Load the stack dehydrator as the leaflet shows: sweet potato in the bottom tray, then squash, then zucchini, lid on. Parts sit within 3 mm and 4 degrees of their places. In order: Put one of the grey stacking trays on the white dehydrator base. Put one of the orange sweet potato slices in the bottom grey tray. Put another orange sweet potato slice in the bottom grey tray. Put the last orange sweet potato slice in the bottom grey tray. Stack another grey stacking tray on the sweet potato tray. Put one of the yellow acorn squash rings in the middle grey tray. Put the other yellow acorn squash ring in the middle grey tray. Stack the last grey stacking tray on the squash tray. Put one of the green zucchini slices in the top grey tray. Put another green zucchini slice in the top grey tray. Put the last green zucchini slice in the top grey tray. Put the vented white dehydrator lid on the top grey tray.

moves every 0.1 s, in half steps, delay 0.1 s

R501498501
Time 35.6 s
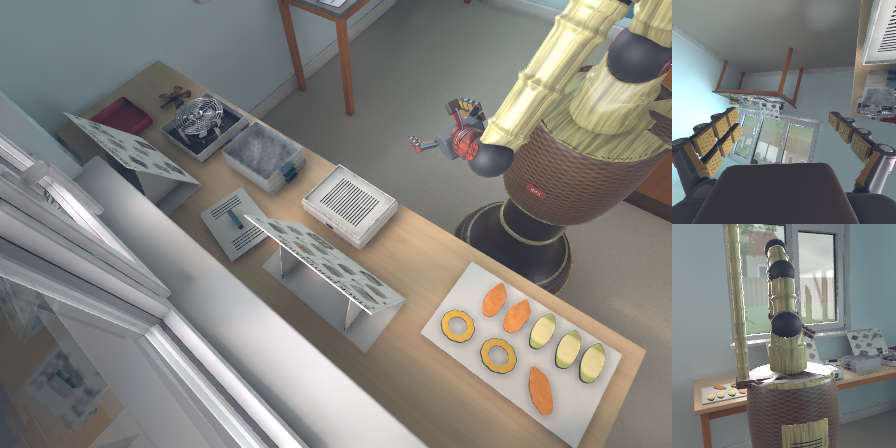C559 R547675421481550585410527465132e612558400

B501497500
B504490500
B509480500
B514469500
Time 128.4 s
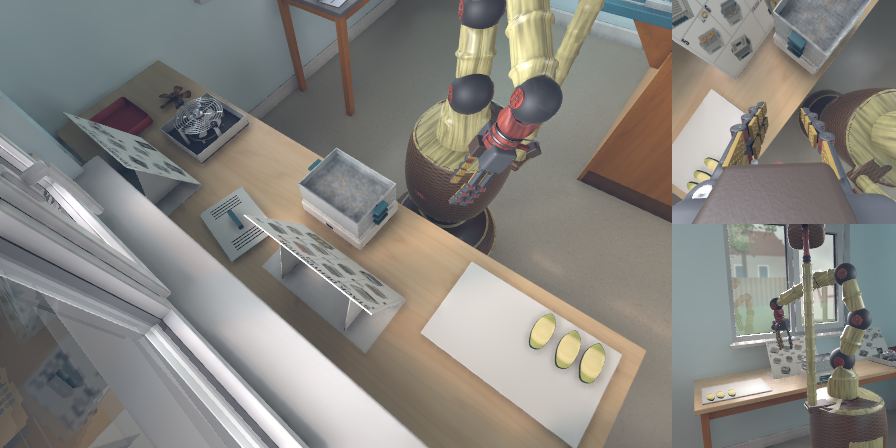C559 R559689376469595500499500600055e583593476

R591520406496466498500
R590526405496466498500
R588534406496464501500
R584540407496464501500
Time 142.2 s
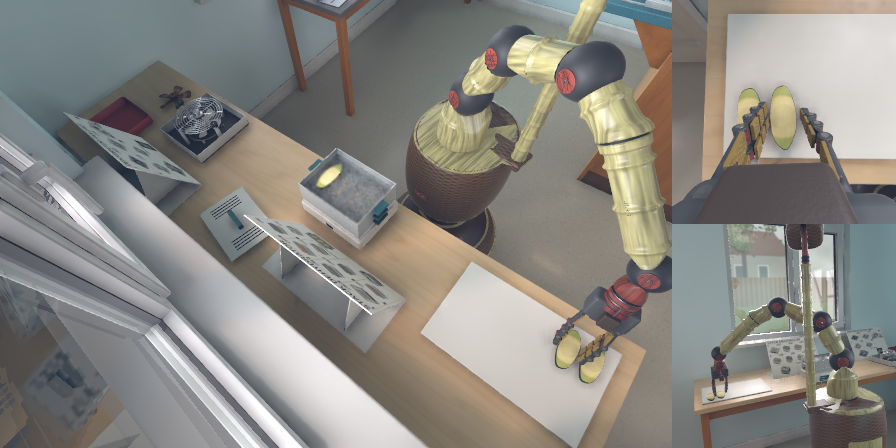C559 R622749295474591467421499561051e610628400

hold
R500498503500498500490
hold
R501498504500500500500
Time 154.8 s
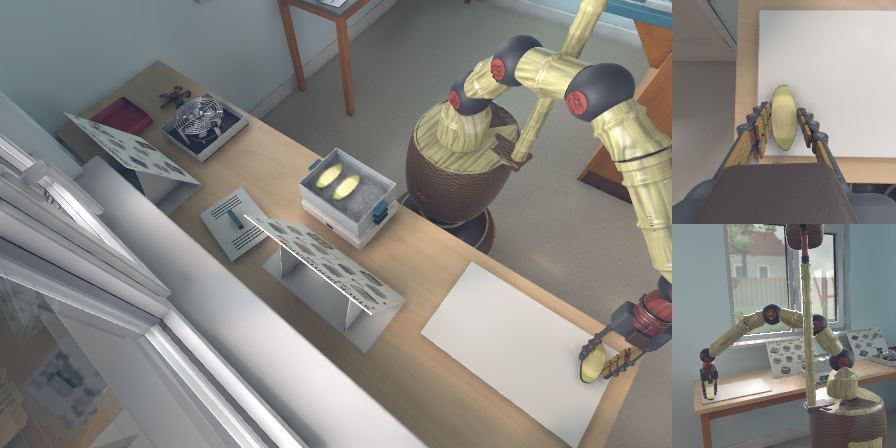C559 R634747286474591467421500561043e616636394

R451398544
R428406564500502500500
R415424575
R406440583501504501500
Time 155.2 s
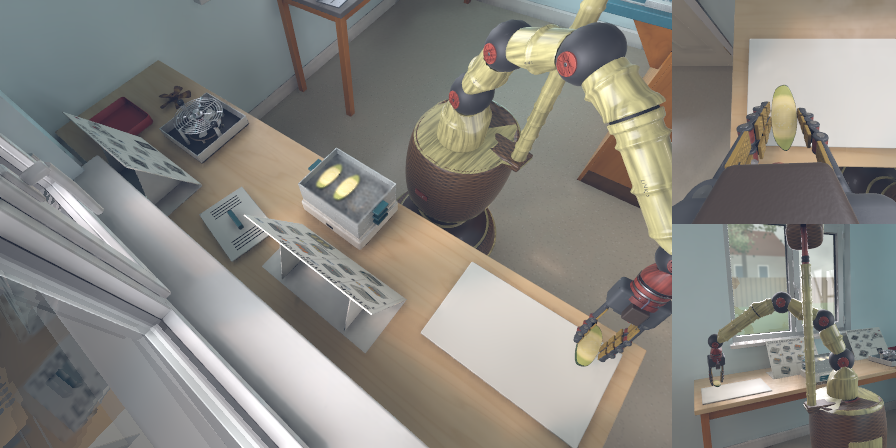C559 R623729295474590466421501561043e609622405

R401448585
R398456587
R397460588503502500500
R395466590503504500500
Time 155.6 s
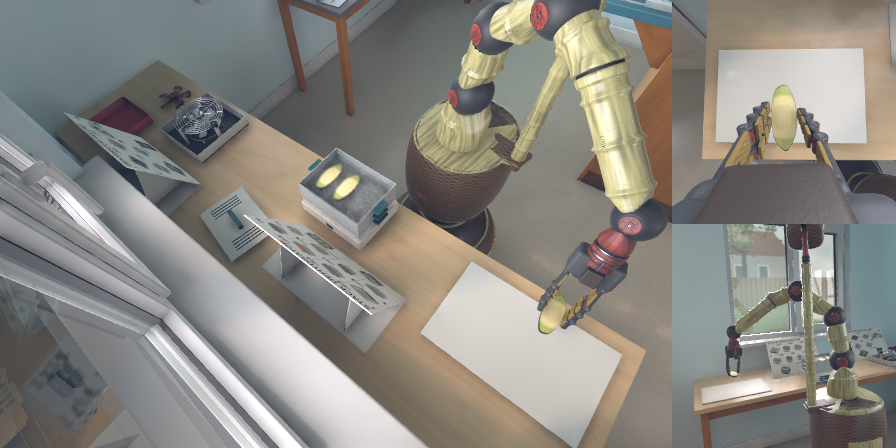C559 R603720312474590466421501562043e598609422

R395468590
R397472591501504501500
R397474591
R395478593
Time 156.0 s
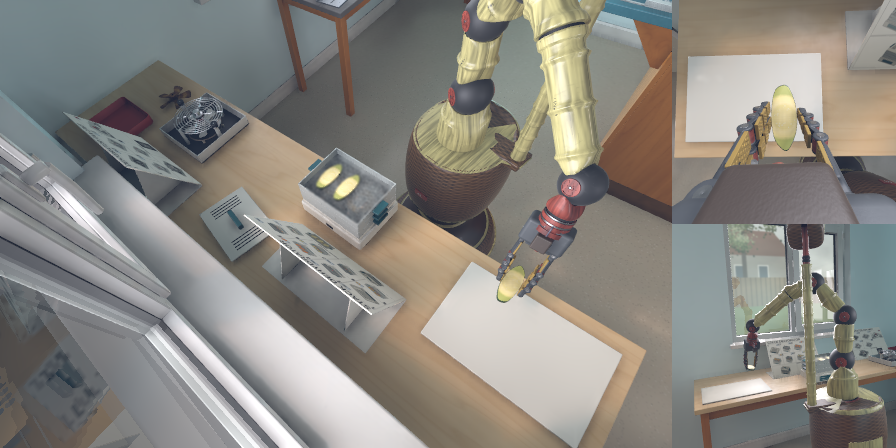C559 R582714330474591467423501563043e588601441

R394480591
R394482591501504501500
R394482591
R394482591
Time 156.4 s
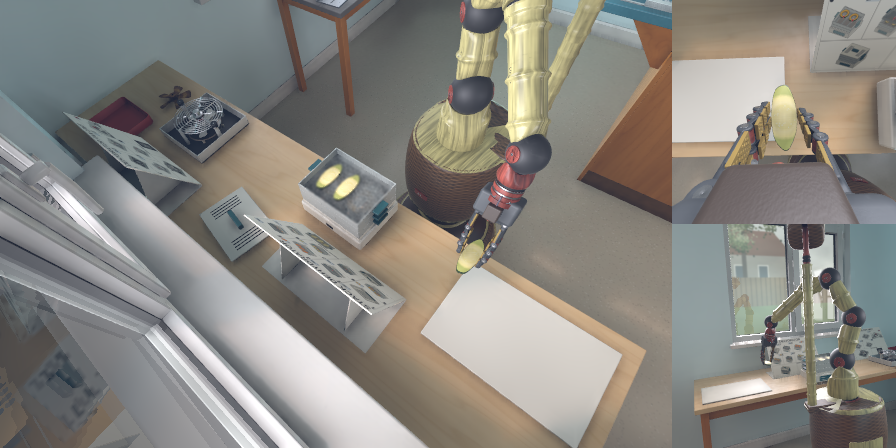C559 R563711346474591467423501564043e582596459

R395486593
R395488593501504501500
R394488591
R392490592501504501500
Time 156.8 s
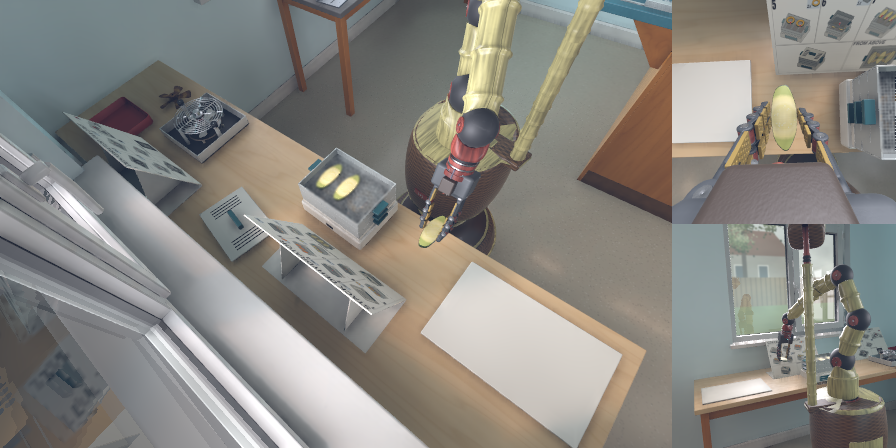C559 R539709366473591467424501565043e583595474

R392492592
R392494592501504501500
R394496591
R398500590503504503500
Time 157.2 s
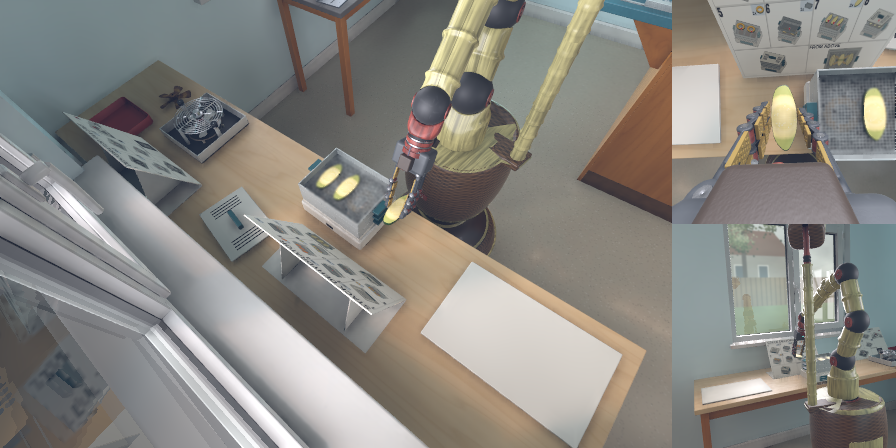C559 R517708384474591467425502566043e588594480

R404502585
R424506567
R446510548
R473506527
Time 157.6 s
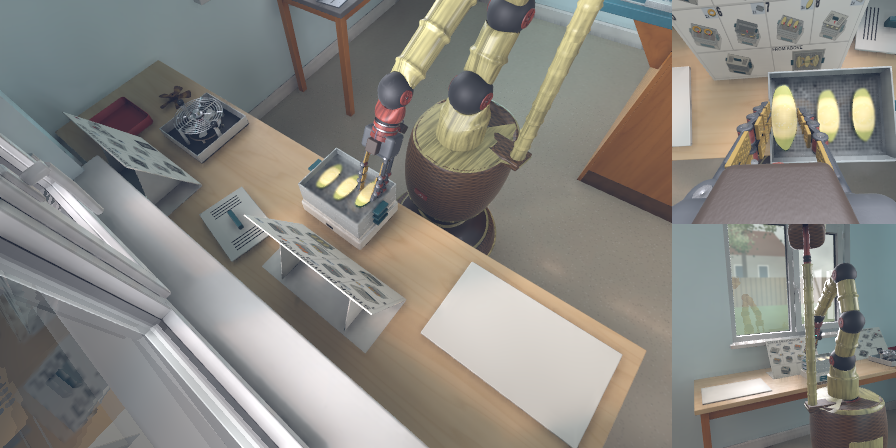C559 R500709398473591468425501566043e589594478

hold
hold
hold
R499518501
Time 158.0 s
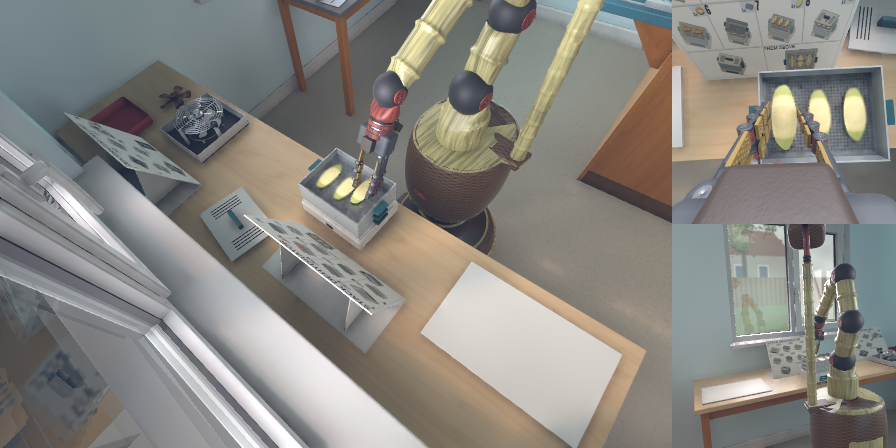C559 R498710400472591468426500567043e588594477

R499538501500502503500
R501546501
R501536501
R501528504
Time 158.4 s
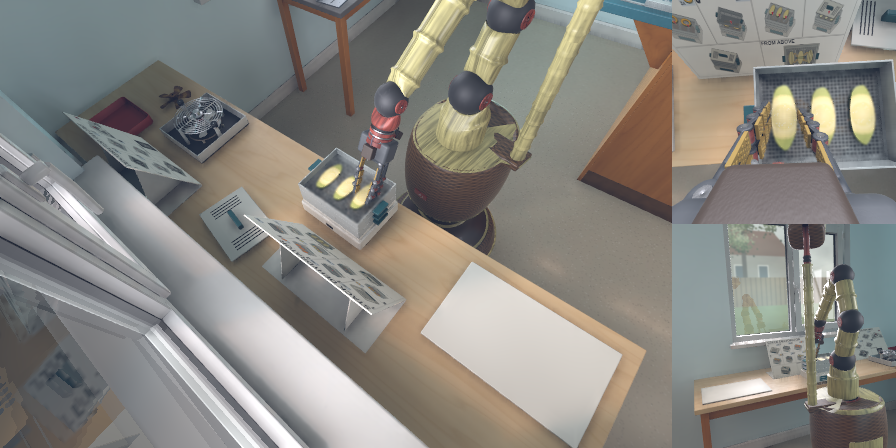C559 R498717400471590469426499567043e585595475

R500520503
R500510503
hold
hold
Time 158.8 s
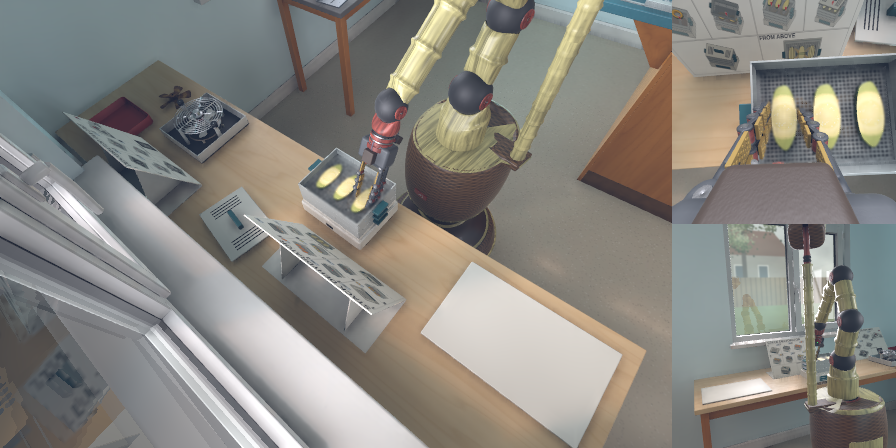C559 R498721400471590469426499567043e583595473

hold
R501498504
R503498503500498500500
R504498504500496500509
R501498504500498500500
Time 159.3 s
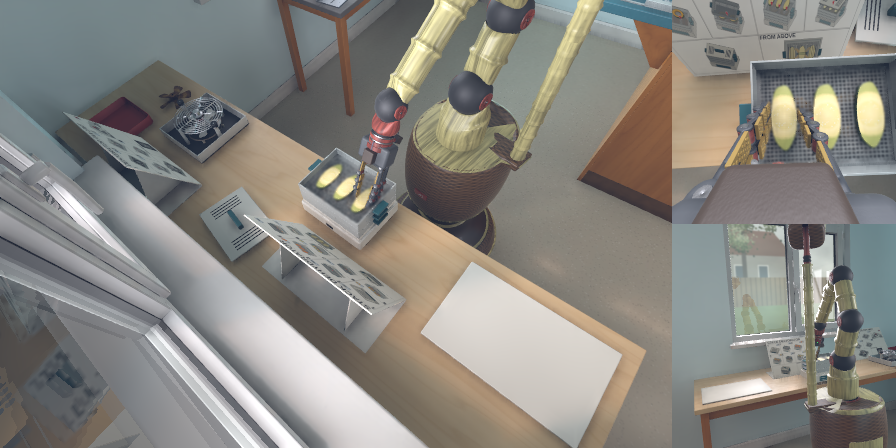C559 R498721400471590468426499567043e583595473

R500498503500502500500
hold
hold
hold
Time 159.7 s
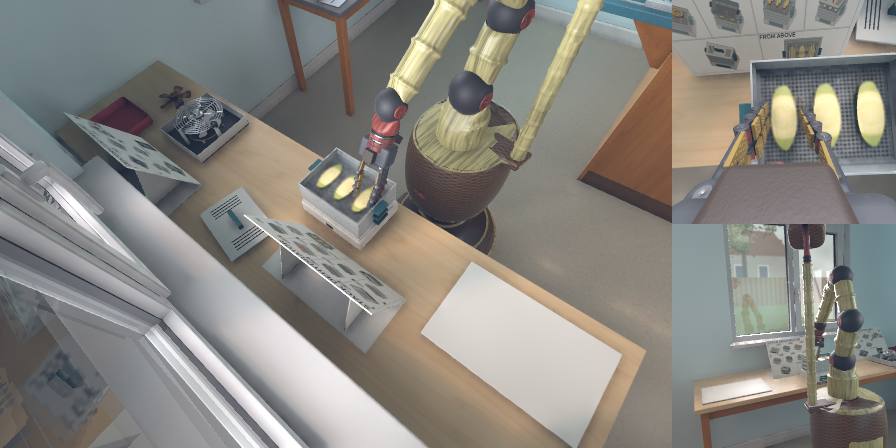C559 R498721400471590469426500567052e583595473

hold
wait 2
R499470501
R496438501500500500490
R486408502500504497500
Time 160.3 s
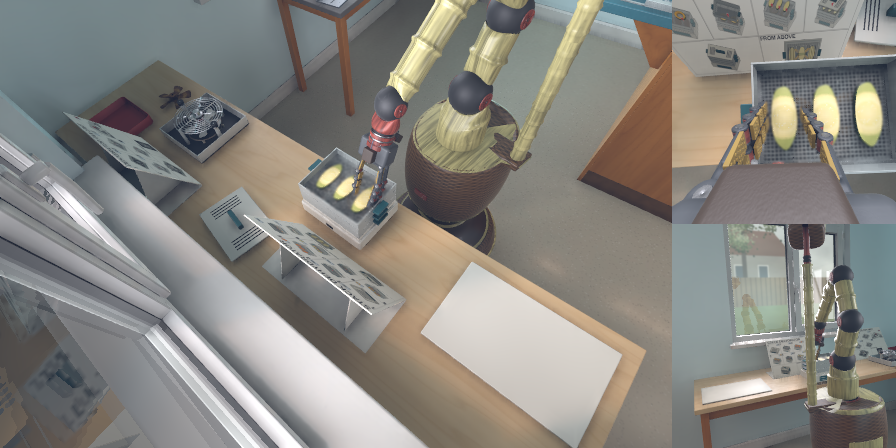C559 R498718400471590468426500567052e584595473

R470400502500512494500
R439410500501528489500
R411430502501542483500
R389452502501552483500
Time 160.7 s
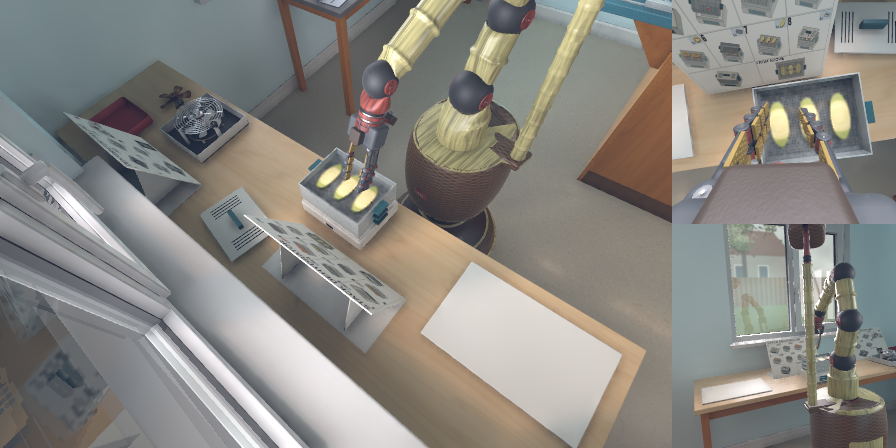C559 R492701400472591471432502573049e587593476

R385464503501554483500
R384474504502552485500
R382480505502552487500
R381490504502550490500
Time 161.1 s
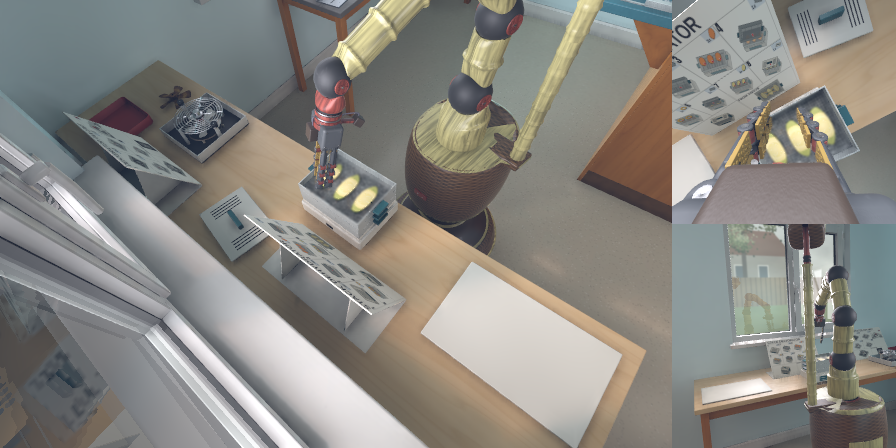C559 R466693400476596483467509594042e570593465

R381496504502548493500
R382504503503546495500
R382510503503546495500
R384518501503546495500
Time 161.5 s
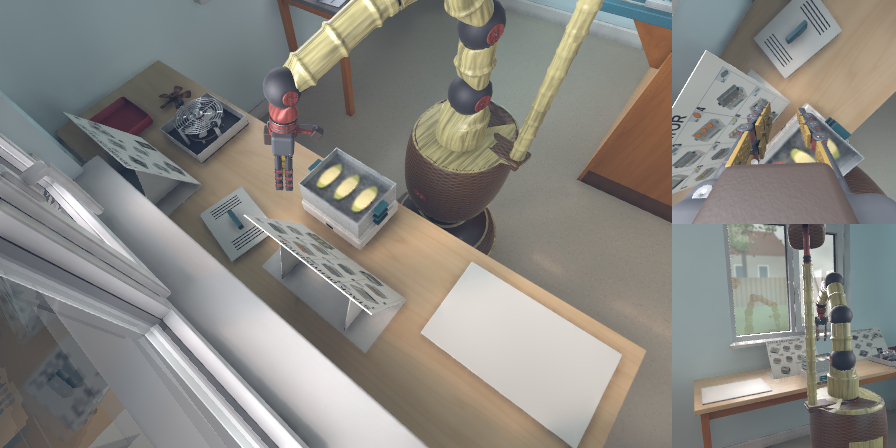C559 R442693400479597492501508600042e549598454

R384524504504546496500
R388532503504548499500
R391540503506548500500
R395550502506550500500
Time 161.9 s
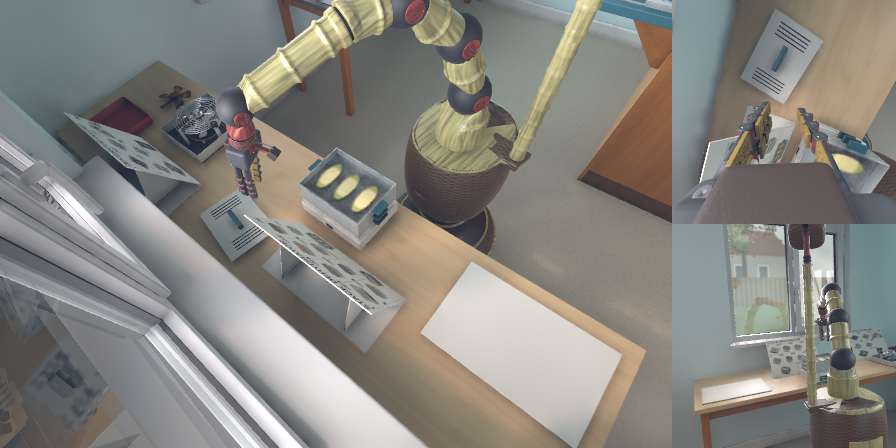C559 R418699400482598502534504594042e526609445

R401560502507550502500
R411574502505552503500
R423586501507550505500
R442596501505542506500
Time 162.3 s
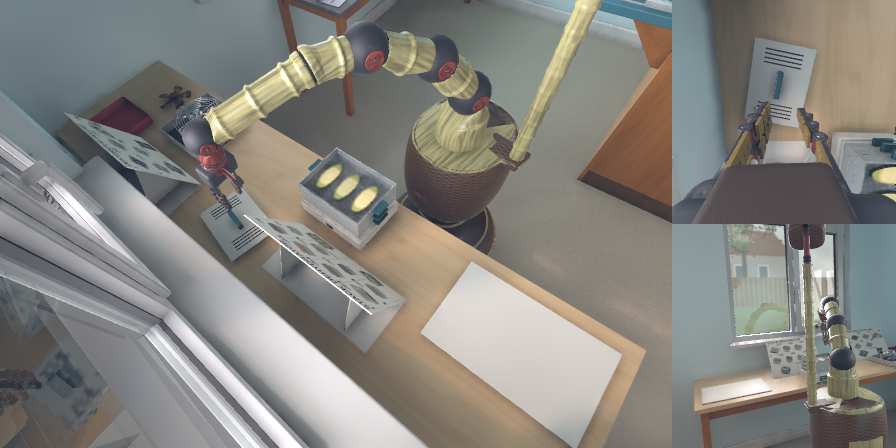C559 R400710401485598511562500579042e505628437

R460600500504530504500
R480584502502518506500
R494562500
R501530499500502503500
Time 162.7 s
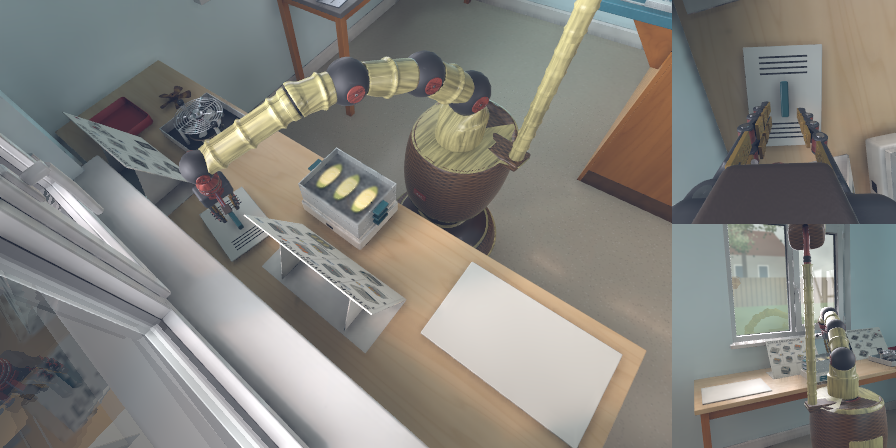C559 R390729401487598518579499562042e494646432

hold
hold
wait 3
R504496499
R507496499
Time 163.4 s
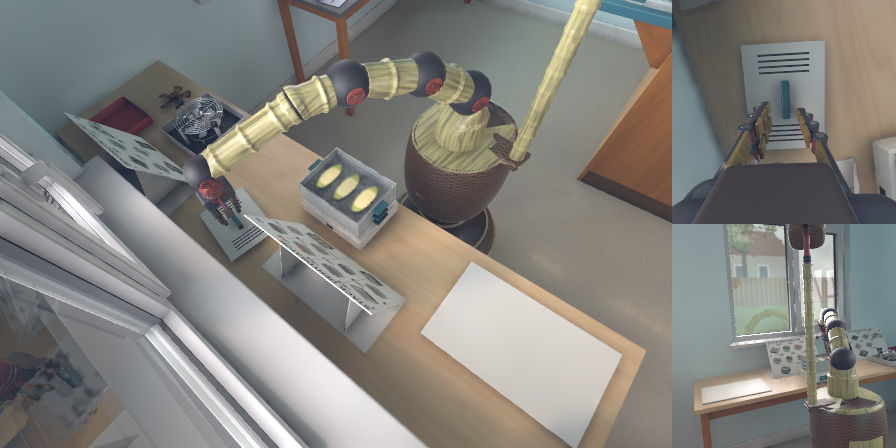C559 R390734401486597518579500561042e494647432

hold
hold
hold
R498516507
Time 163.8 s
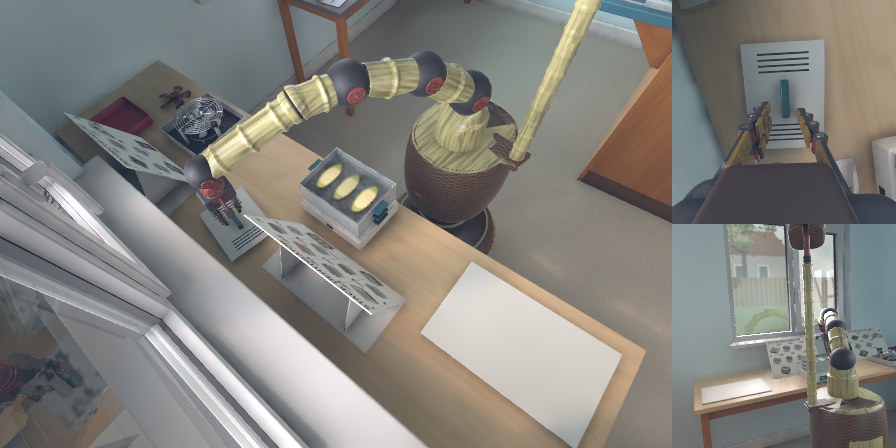C559 R390734401486597518579500561042e494647432

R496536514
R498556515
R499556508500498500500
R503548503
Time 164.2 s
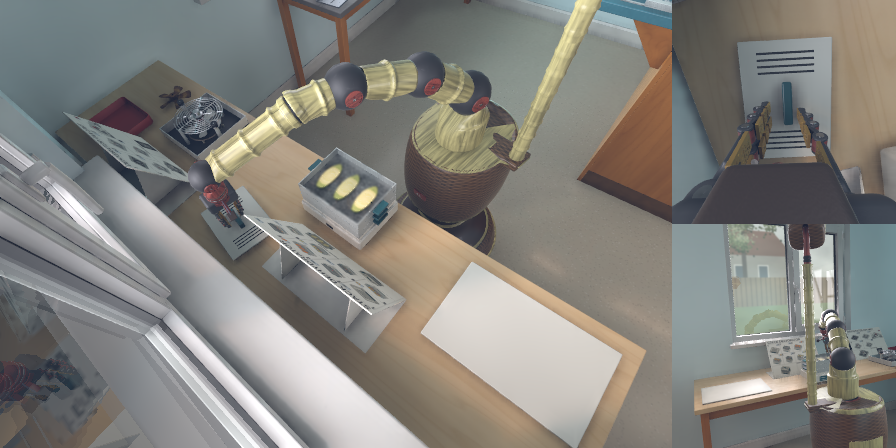C559 R389742403486597518579500561042e493649432

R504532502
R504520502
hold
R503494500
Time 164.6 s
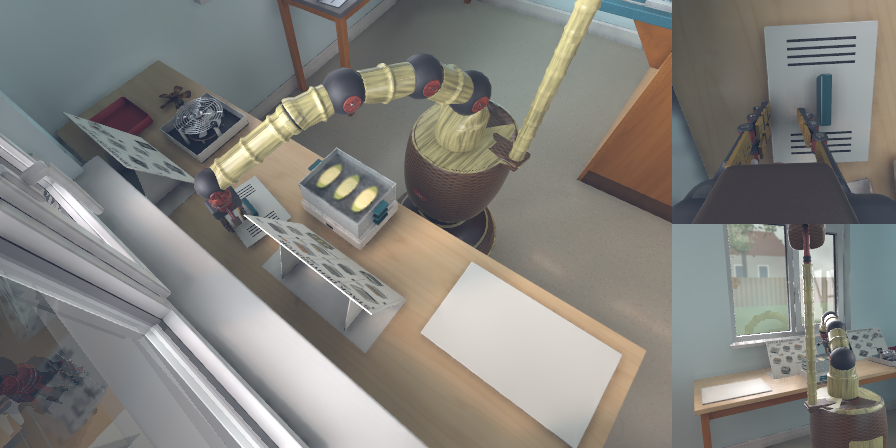C559 R389749403486597518579500562042e491652432

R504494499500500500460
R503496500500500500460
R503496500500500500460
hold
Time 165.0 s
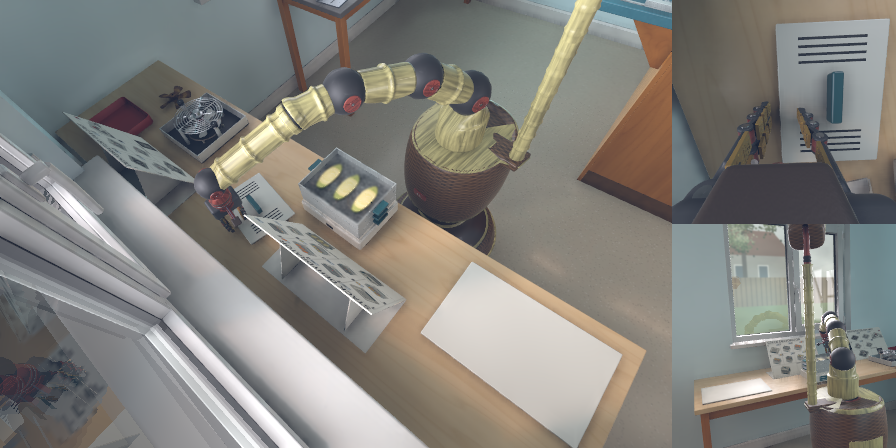C559 R389749403486597518579500562042e491652432

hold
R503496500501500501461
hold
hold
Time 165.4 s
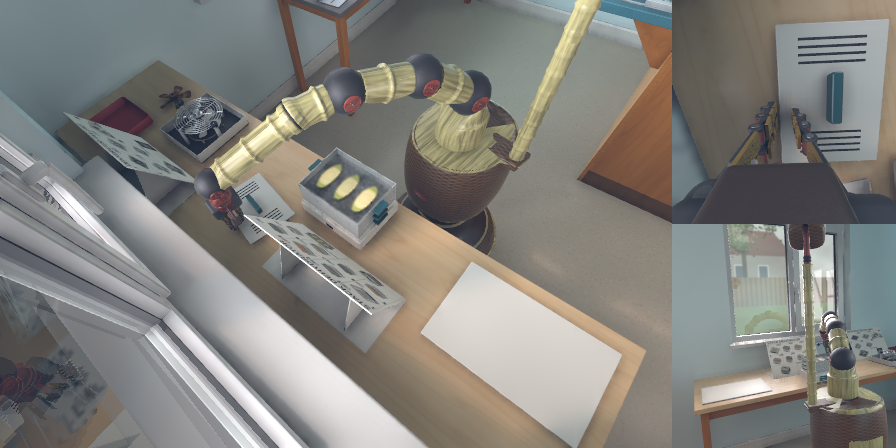C559 R389749403486597518579500562018e492652432

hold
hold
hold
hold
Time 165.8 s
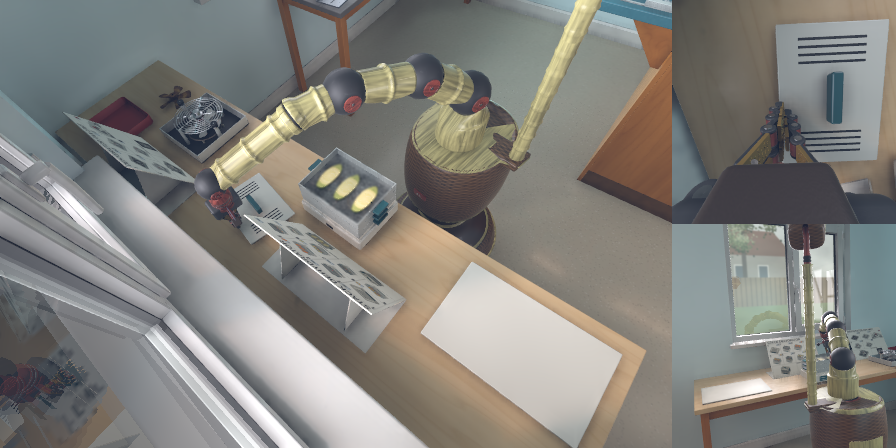C559 R389749403486597518579500562000e492652432

R503472500500500500540
R508448503500500500540
R525426516499500501540
R546428531500500500540
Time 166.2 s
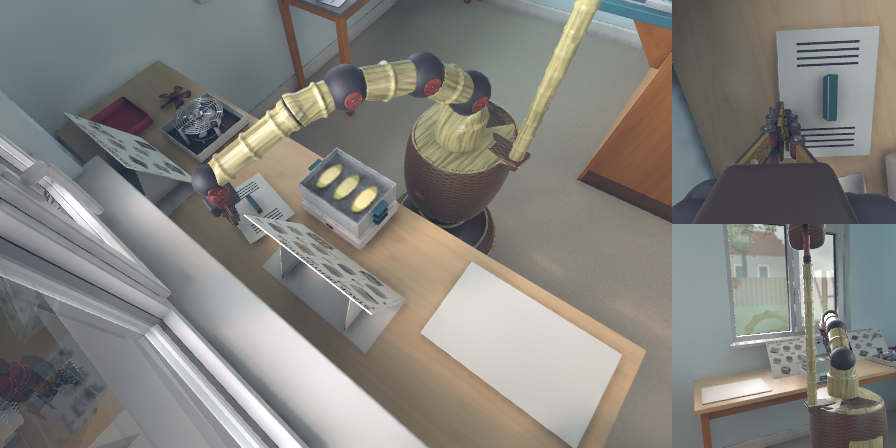C559 R390742403486597518579500562000e493650432

R562444546500500500540
R571470550500500500536
R561498542
R544508528
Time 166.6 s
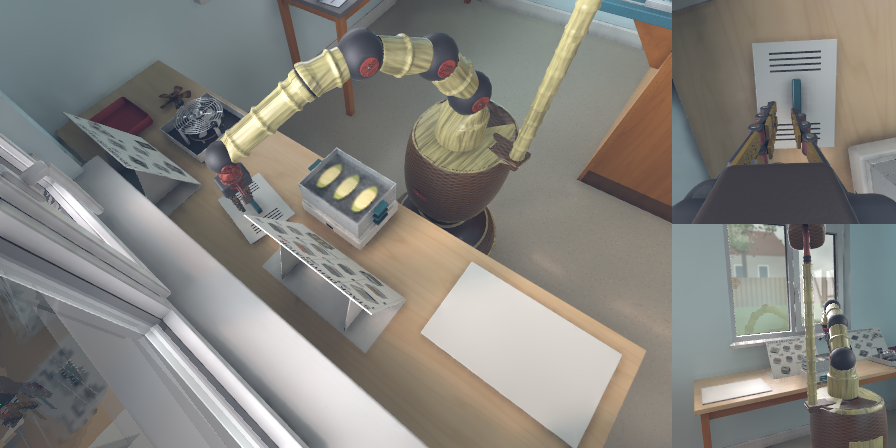C559 R402734412485597518579501562027e503633438

R522510513
hold
R503496500
hold
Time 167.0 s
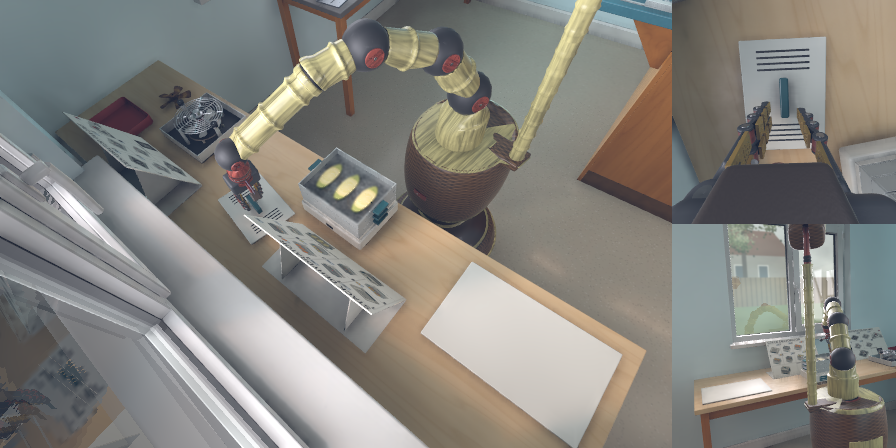C559 R406736415485597518579500562042e506629440

hold
hold
R496512511
R490530519
R492546518
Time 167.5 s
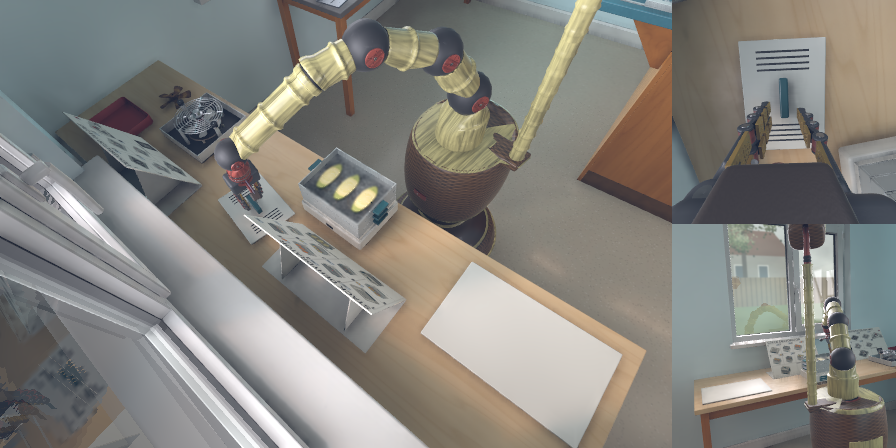C559 R406736415486597518579500562042e505630440

R498548507
R503542500500500500500
R504530499
R503514500
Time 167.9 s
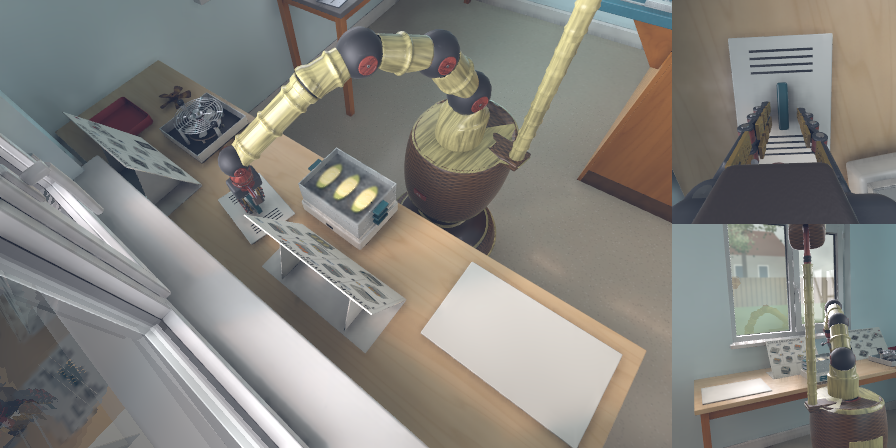C559 R404746418486597518579500562042e502634440

hold
hold
R503496500500500500460
R503498500500500500460
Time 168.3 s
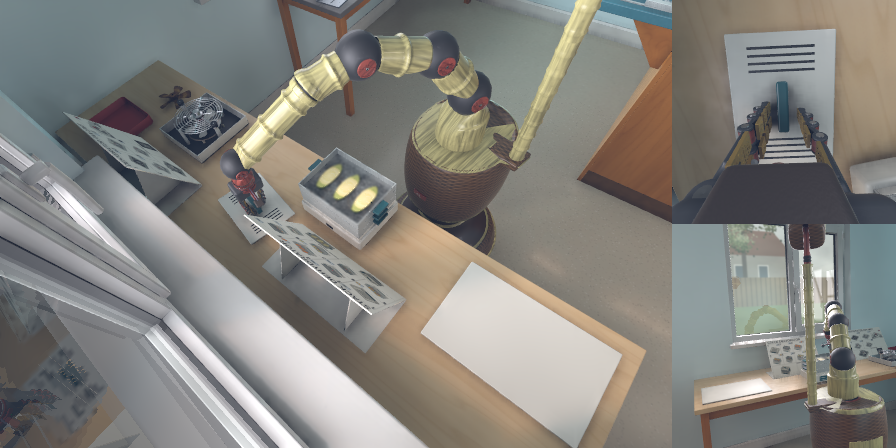C559 R404749418486597518579500562042e502635440

R501496499500500500460
hold
R503496500500500500463
hold
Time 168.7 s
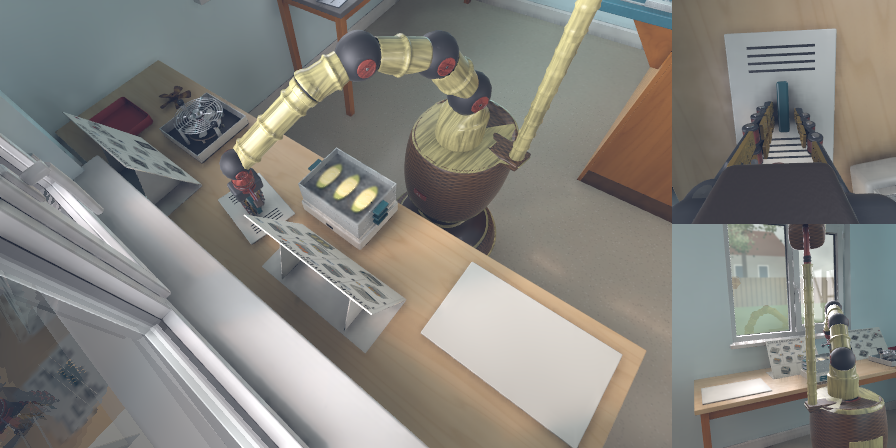C559 R404749418486597518579500562029e501635440

R503496500
hold
hold
hold
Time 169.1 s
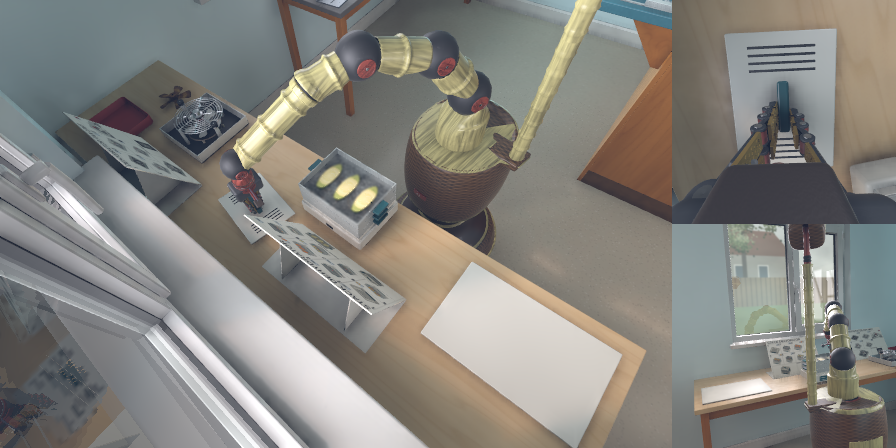C559 R404749418486597518579500562017e501635440

hold
hold
R503470500
R503442500
